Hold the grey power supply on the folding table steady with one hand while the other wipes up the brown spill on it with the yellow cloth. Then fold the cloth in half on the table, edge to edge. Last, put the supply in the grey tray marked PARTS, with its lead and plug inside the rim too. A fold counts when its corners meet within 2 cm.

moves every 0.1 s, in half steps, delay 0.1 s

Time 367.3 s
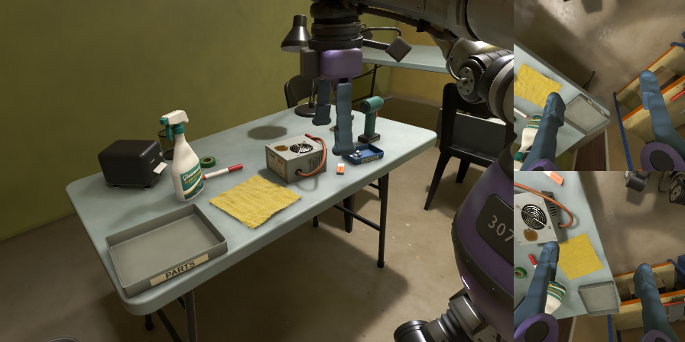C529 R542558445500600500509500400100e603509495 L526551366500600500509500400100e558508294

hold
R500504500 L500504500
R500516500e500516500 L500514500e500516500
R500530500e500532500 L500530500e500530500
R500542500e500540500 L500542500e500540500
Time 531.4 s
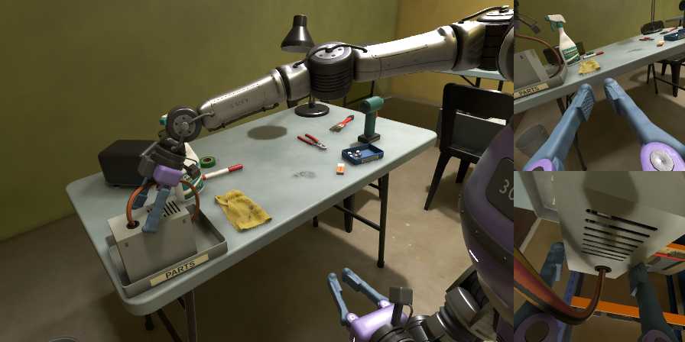C529 R433601389451582469554501416085e536539426 L530619362465497594594500535013e598593252

hold
hold
R498506498502500500515
hold
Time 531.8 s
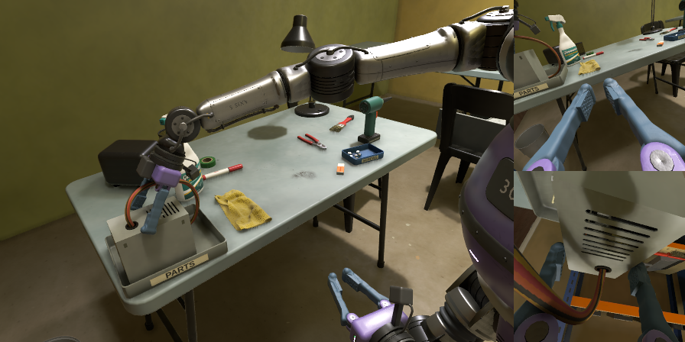C529 R433601389451582469554500416085e537540424 L530619362465497594594500535013e598593252

R498506498500500502500
hold
R500506500
hold
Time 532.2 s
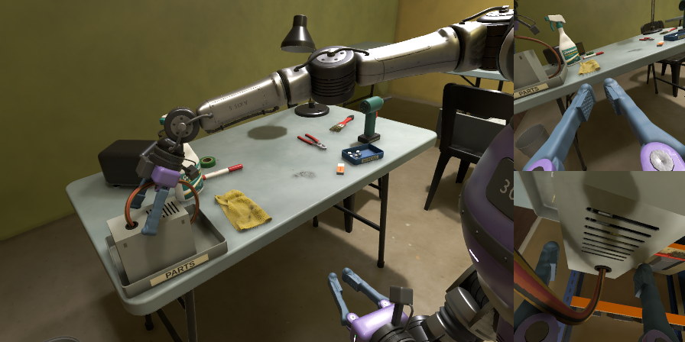C529 R432601389451582470554501416100e537541422 L530619362465497594594500535013e598593252

R500502500
R504486502
R509468505
R513452509
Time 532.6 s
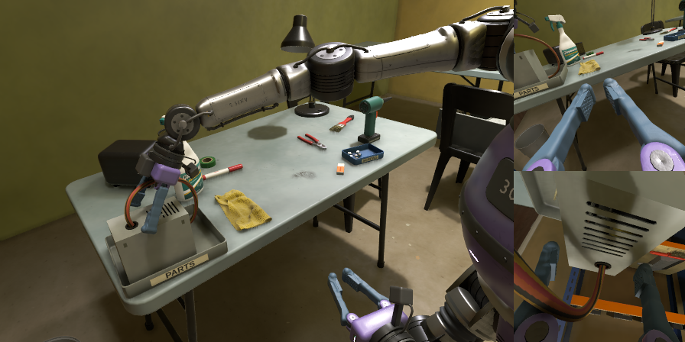C529 R433598389451582470554501416100e536539424 L530619362465497594594500535013e598593252

R515444509
R517442510
R519442512
R526438519e510428543
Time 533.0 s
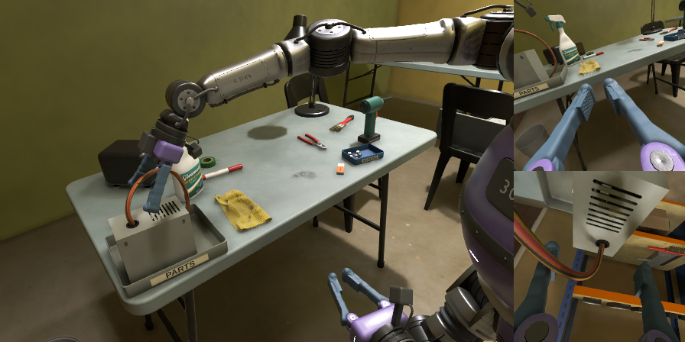C529 R436587391451582469554501416100e537530436 L530619362465497594594500535013e598593252

R534432523e520398536
R543430528e529386531
R550440533e535398531
R541454530e533424527
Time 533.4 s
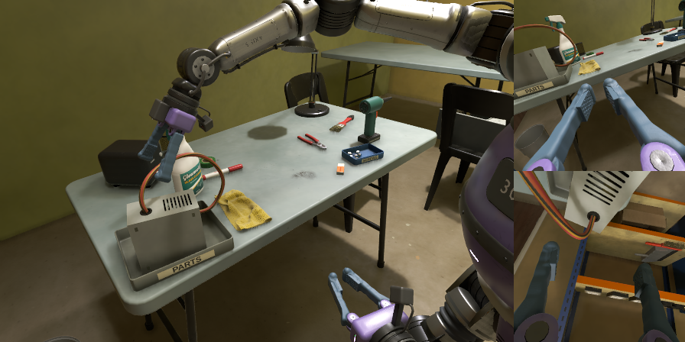C529 R445573396450581469554501416100e541510444 L531619361465496594594500535013e597593252

R532466523e526448519
R519480512
hold
hold
